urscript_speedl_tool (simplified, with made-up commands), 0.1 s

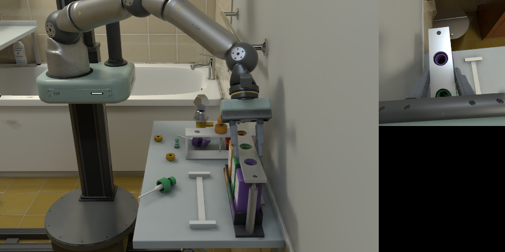R 135 413 716, 4 81 -58, -100 4 -2, 43. Camera 572, 0 44 90, 100 0 0

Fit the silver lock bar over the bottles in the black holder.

speedl(in_tool([-0.024, 0.001, 0.036, 0.00, 0.00, 0.00]), a=5)
rq_move(179)
